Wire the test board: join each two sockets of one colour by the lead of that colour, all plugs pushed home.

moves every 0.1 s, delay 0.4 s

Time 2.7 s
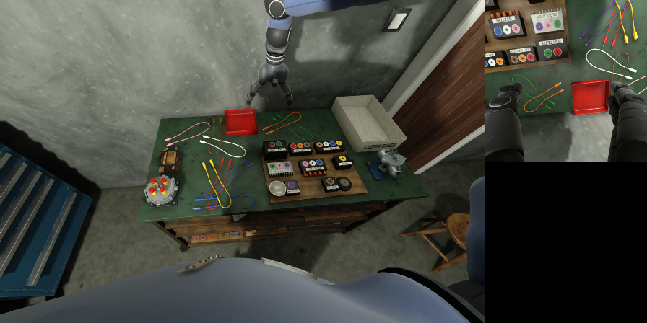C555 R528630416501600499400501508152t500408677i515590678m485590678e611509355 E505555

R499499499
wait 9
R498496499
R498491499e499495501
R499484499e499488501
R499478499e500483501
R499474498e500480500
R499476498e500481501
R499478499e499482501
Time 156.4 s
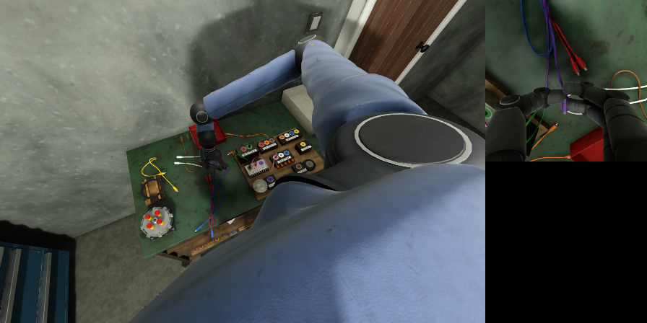C558 R463711371499600500405499531000t500487659i515504660m485512659e558586407 E461558

R494447473e482475505
R494445477499500499500e484468505
R496442481e486455505
R497441486e490448503
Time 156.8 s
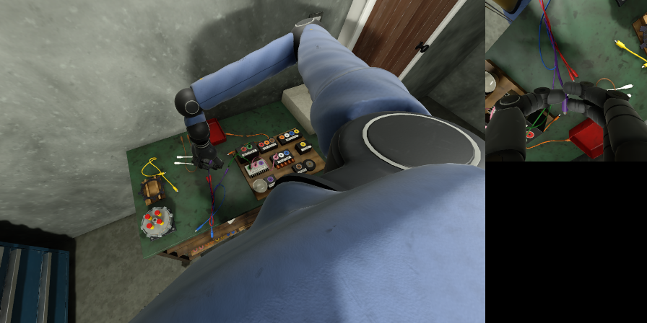C558 R460688359499600501405499531000t500487659i515504660m485512659e551576410 E461558

R497440490e494445501
R498441493e502446500
R499440496e507447497
R499438498e511447495
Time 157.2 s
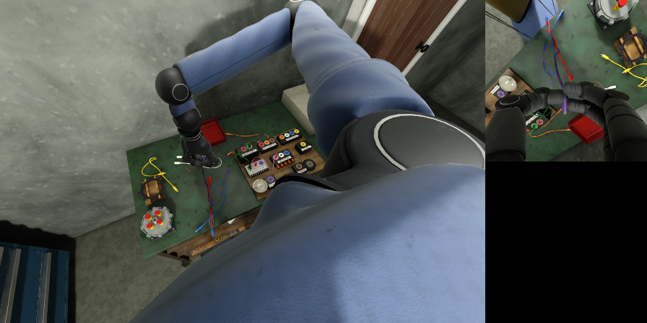C558 R459664350499600501405499531000t500487659i515504660m485512659e543561413 E461558

R499439498e513449493
R499440498499499499500e515452491
R499440498e516453489
R498439498e515452486
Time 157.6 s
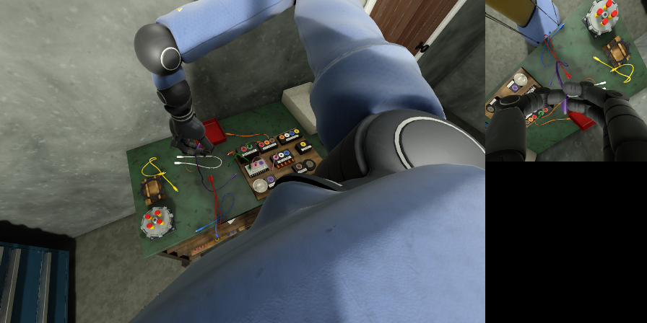C558 R458638348499600501405499531000t500487659i515504660m485512659e541536412 E461558

R498439498e516453484
R499439498e519454482
R499440498e519457481
R499444498e517460480
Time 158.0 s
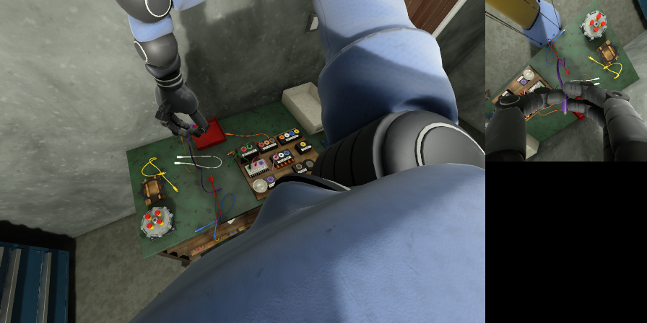C558 R458612348499600501405499530000t500487659i515504660m485512659e545514408 E461558

R499449498e516463480
R499460498e515468481
R499472498e513474483
R499485498e509485490
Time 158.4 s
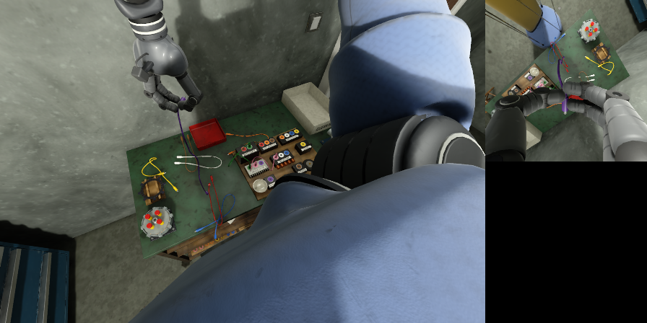C558 R458586348500600500405500531000t500487659i515504660m485512659e552492400 E461558

hold
hold
hold
hold
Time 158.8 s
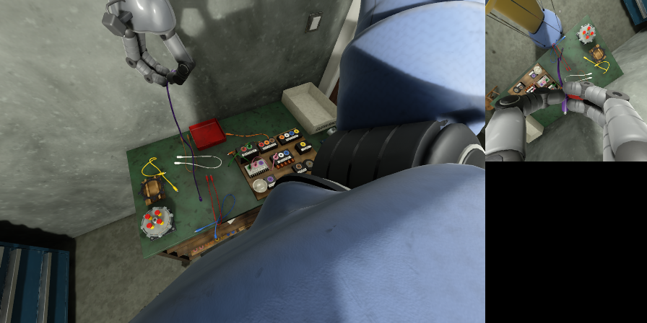C558 R458568348500600500405500531000t500487659i515504660m485512659e557476391 E461558

hold
R500498497
hold
hold
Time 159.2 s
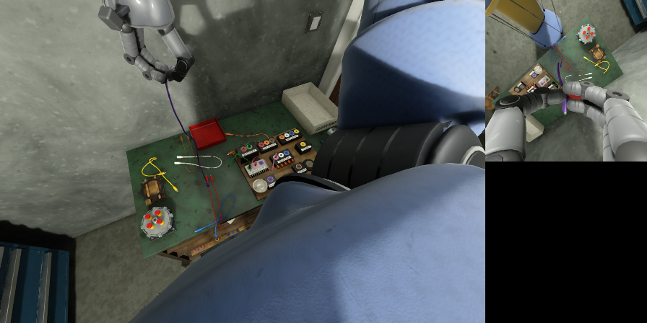C558 R458567348500600500405500531000t500487659i515504660m485512659e558475390 E461558

hold
hold
hold
hold
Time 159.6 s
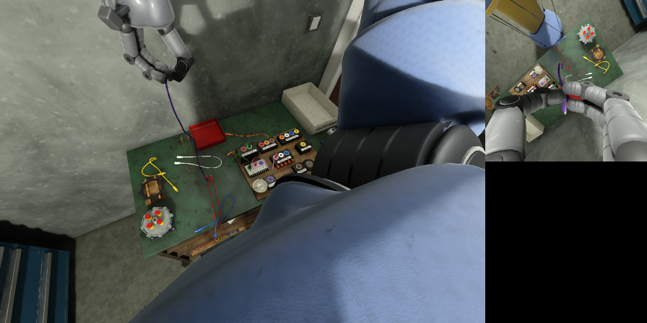C558 R458567348500600500405500531000t500487659i515504660m485512659e558475390 E461558

hold
hold
hold
hold
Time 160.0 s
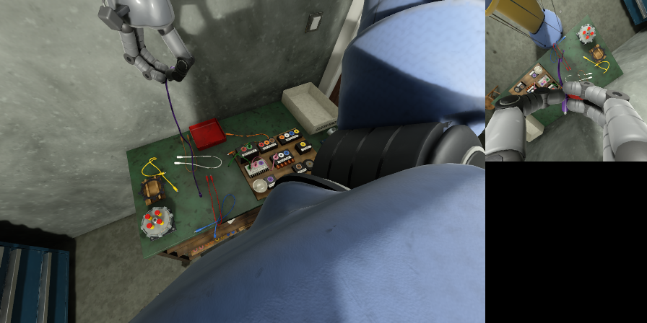C558 R458567348500600500405500531000t500487659i515504660m485512659e558475390 E461558

hold
hold
hold
hold
